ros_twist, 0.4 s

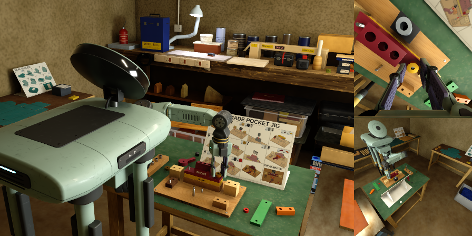R 584 -209 942, 0 0 -100, 66 -75 0, 33. Base. Camera -629 -658 1691, 82 45 -36, 49 -87 2

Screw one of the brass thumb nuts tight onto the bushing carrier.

twist: {linear: {x: -0.001, y: 0.000, z: 0.000}, angular: {x: 0.01, y: -0.01, z: 1.42}}
gripper: {position: 0.018}
cmd_vel: {linear: {x: 0.000, y: 0.000}, angular: {z: 0.000}}
